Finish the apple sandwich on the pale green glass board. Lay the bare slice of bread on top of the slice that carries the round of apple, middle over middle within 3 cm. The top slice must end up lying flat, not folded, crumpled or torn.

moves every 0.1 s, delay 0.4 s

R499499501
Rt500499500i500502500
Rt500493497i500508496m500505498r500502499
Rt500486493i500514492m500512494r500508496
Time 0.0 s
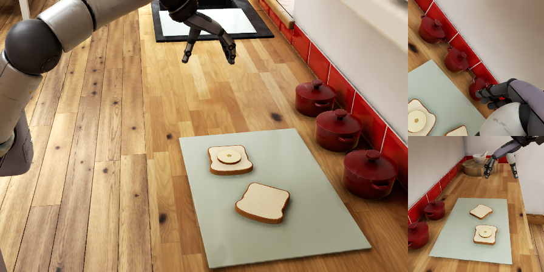C533 R505607487500600500599500514081t513490603i518589604m503590605r489590602e432579429

Rt499483489i500519487m500516489r500512493
Rt500485488i500515489m500515488r500518487
Rt499492492i500509491m500511491r500513490
Rt501496495r500509493
hold
Ri500501499
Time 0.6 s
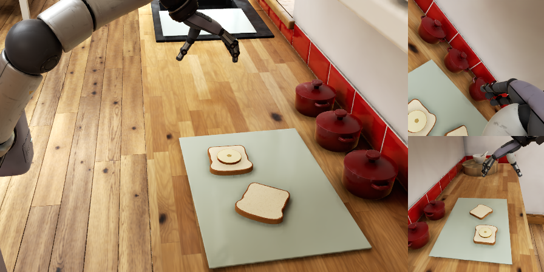C533 R505607487500600500599500514081t512475595i518604597m503603598r489599597e432579429

R504501495500501500500
R510502487500503500500r500500499
R520509476500506500500
R529517467501509499500
R533528462501512499500
R534536461501513499500
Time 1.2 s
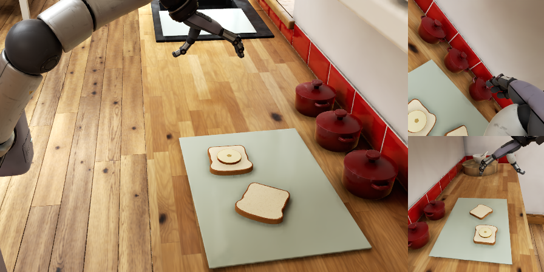C533 R505607487500600500599500514081t513469589i518610590m503611591r489611588e432579429

R531542464501512500500
R528546467501512500500
R526549470501512499500e512512494
R524552471501513499500
R522554473500513499500
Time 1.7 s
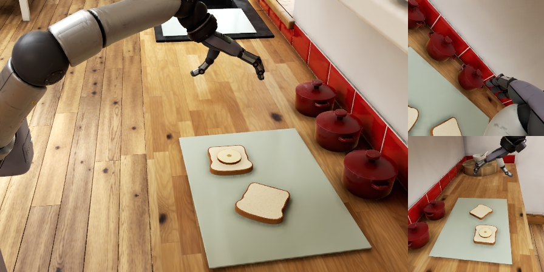C533 R518618472500600502600500498081t513469589i518610590m503611591r489611587e437584423

R521555475501512499500
R519556478501512499500
R518557479501512499500
R514555483500512499500
R511549487500510500500
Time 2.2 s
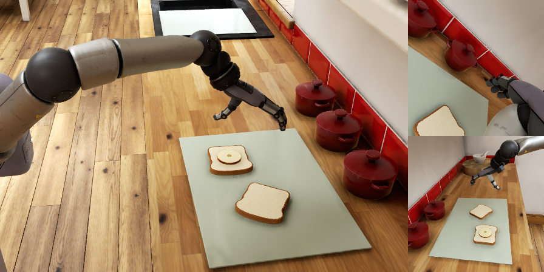C533 R529640459501600503598499480081t513469589i518610590m503611591r489611587e443590421

R507540491500508500500
R504530495501506499500e508511508
R501519497500504499500e505506507
R500509500e502502505
R499502501500501500500
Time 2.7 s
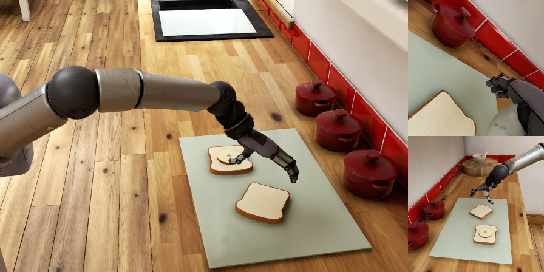C533 R536661451502600504594499465081t513469589i518610590m503611591r489611587e449597422

hold
hold
hold
hold
hold
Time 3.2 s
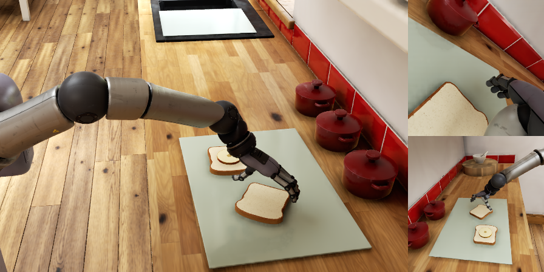C533 R538670450503600504591499460081t513469589i518610590m503611591r489611587e451600425

R498498501
hold
R498498501
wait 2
R500507502t499504504i500495504m500495504r500495504
R500514503t499510509i500488509m500488509r500488510
R500518503t500511509m500488509r500489509
R500515502t500509506i500489508m500488508r500489508
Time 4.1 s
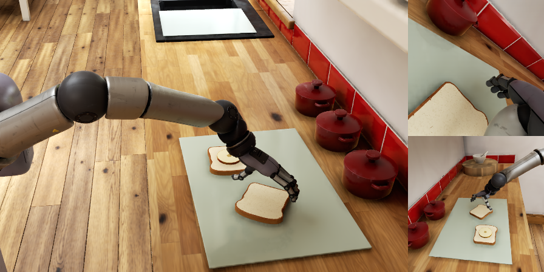C533 R537670450503600504591499459081t513469589i518610590m503611591r489611587e451600425

R499510501t500505503i500489507m500488507r500488507
R499505501t500504502i500489506m500488505r500488505
Rt500505503i500488505m500489503r500489503
Rt500506503i500495502m500495501r500496501
Rt500507504i500497501m500496500r500496500
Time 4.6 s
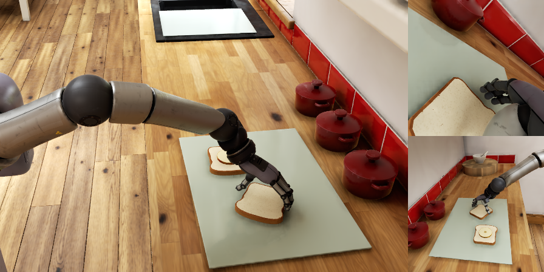C533 R538676450503600504591499459081t513481598i518595601m503595603r489596599e453602426

Ri500498500
Rt500505502
Rt500506502
Ri500499500m500499500r500496500
Rt500508502i500496501m500497500r500494500
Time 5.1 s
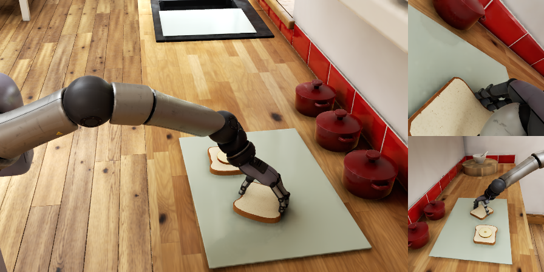C533 R538676450503600504591499459081t513487602i518586605m503585605r489585602e453603426

Rt500511502i500494501m500496500
Rt500511502i500493501m500495500r500496500
R499501501t500507501r500497500
R499502501t500503500i500498500r500496500
R499504501t500501500
R499504500t500499500
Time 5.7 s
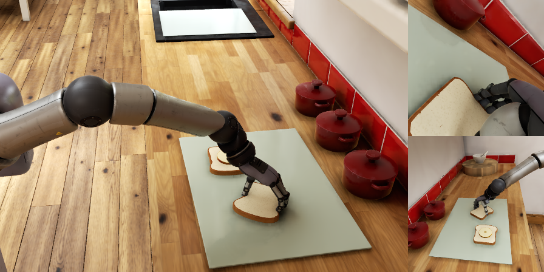C533 R538676450503600504591499459074t513496605i518582606m503582605r489580602e453603426

R500504500r500497500
Ri500500499
Rt500501500
Rt500501500
R499501501
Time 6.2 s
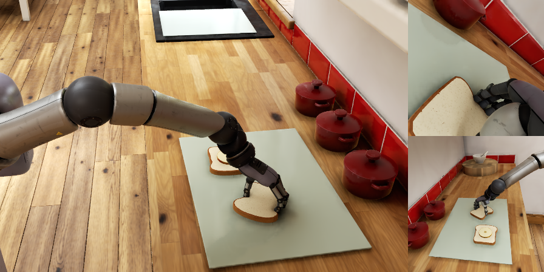C533 R538677450503600504591499459068t513498605i518579606m503579605r490577602e453603426

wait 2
R499501501t500506501i500497501m500498500
Rt500511501i500495501m500497500
Rt500512501i500494501m500497500
Rm500497500r500498501
Rt500509500i500495500m500497500r500497501
Rm500497500r500496500
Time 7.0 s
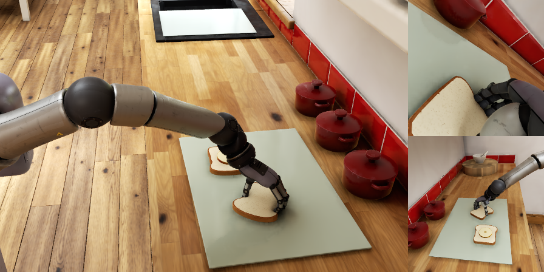C533 R538678450503600504591499459068t513497605i518578605m503578605r490575602e453603426

Rt500507500i500496500m500497500r500496500
Rt500504500i500496500m500496500r500495500
Rt500502500i500497500r500495500
hold
Rt500500499m500498500r500496500
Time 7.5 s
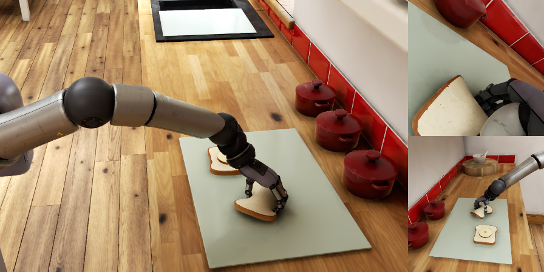C533 R538678450503600504591499459054t513507605i517572606m503574605r490572602e453603426

hold
Rr500497500
Rt499500500m500498500r500497500
Rt500502500
R499497501i500498499
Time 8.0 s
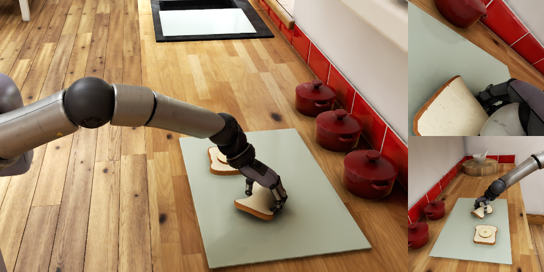C533 R538678450503600504591499459051t513507605i517570606m503571605r490567602e453603426

R499492501t500503500
R499486501t500503500i500498500m500498500r500498500
R498481502t500503500i500498500m500498500r500498500
R497476505t500503500m500498500r500498500
R496473507500499500500t500503500i500498500m500498500r500498500
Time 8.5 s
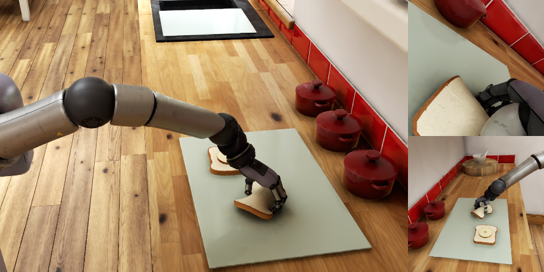C533 R538678450503600504591499459049t513507604i517568605m503569605r490565602e453603426

R495475509r500498500
R495481509r500498500
R496489507i500499500m500499500r500498500
hold
hold
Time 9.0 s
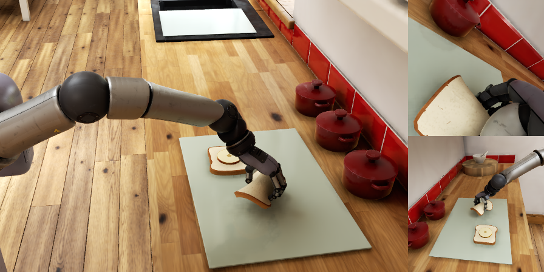C533 R537669452503600504592499460044t513510604i517566605m504566605r490562602e451600425

Rm500499500r500499500
hold
hold
R496496509500497500500i500499500
R492494519500493500500
R486491532500487500500r500499500
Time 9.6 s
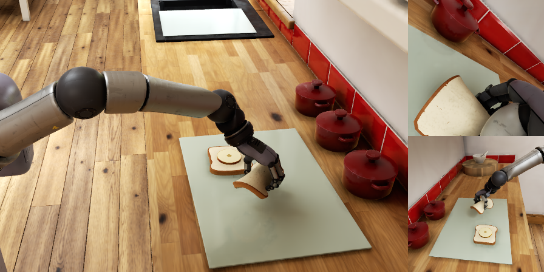C533 R536666454503600504592499460042t513511604i517566605m504564605r490560602e450598426

R481490542500483500500e493489507
R478490548500480500500
R477492551500479500500
R477496551500479500500
R478501550500480500500
R480506546500481501500
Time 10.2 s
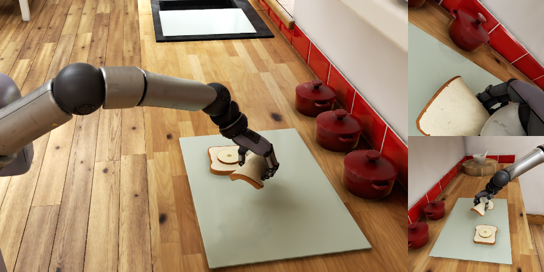C533 R532663465502600505597499475042t513511604i517565605m504564605r490560602e448595428

R482512540500483501500
R486517531500489501500
R490520522501494500500
R494519513
R496516507
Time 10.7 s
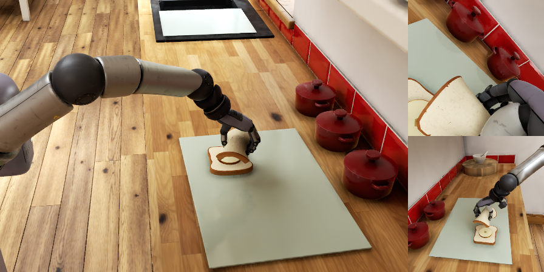C533 R523663485500600505600500504042t513511604i517565605m504564605r490559602e448595432

R498510503
hold
hold
hold
R499499500
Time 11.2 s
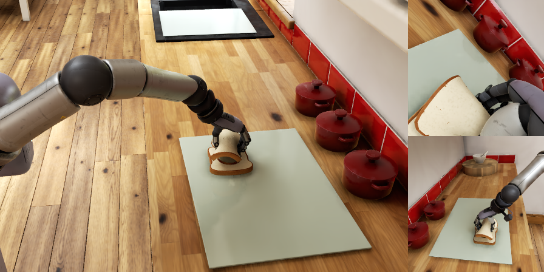C533 R520670493499600505599500512042t513511604i517565605m504564605r490559602e450597435

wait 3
R499499500
hold
hold
Rt500497500i500503500m500504500r499504500
Rt499483499i501519498m500519499r499520500
R499498500t498470494i500534492m500531495r500538494
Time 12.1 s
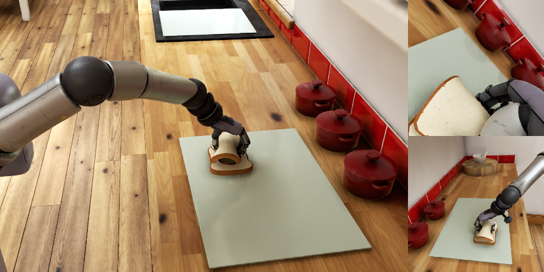C533 R519672493499600506599500512042t513511604i517565605m504564605r490559602e450597436

R499497500t500470492i500535489m500532493r500538490
Rt499479490m500520493r501526491
R499496501t499489493m500513493r500513493
R499492501m500507496
R498486500t501498498e495493500
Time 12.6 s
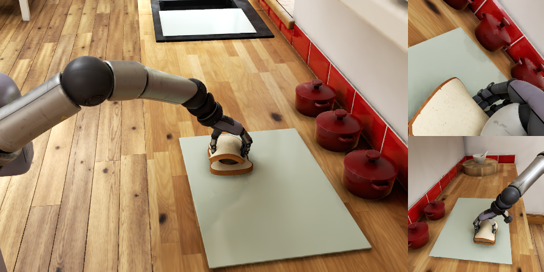C533 R519672493499600506599500512074t512496604i518582604m503581604r489579603e450597436

R495478498
R490472496
R482466493
R475463489
R467465486
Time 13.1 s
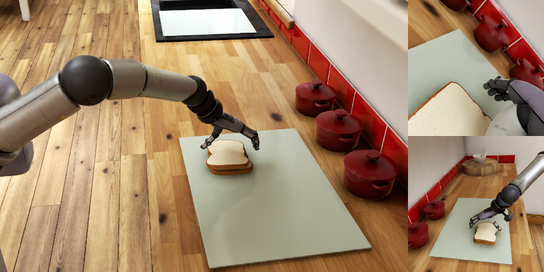C533 R519669493499600506599500512081t511474594i517605594m503605595r489606592e450597435

R463470484
R465477485
R472484488
R482491494
hold
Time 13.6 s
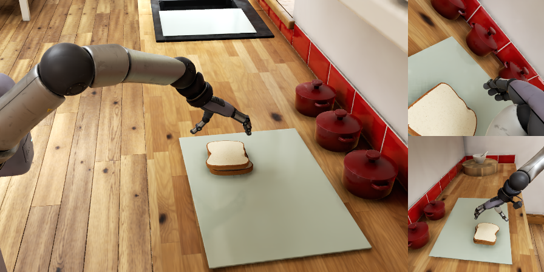C533 R512656489500600506599500512081t512473593i517605594m503606595r489606592e442588429

hold
hold
hold
hold
hold
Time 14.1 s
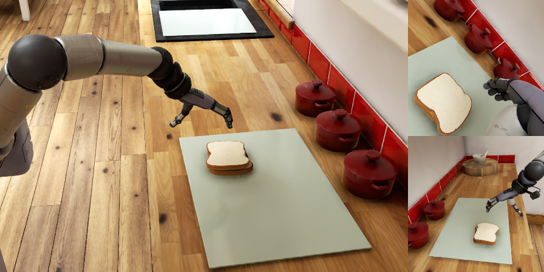C533 R501649485500600506599500512081t512473593i517605594m503606595r489606592e435582421

hold
hold
hold
hold
hold
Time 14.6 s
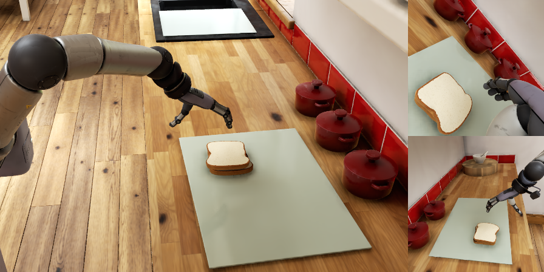C533 R501649485499600506599500512081t512473593i517605594m503606595r489606592e435582421

hold
hold
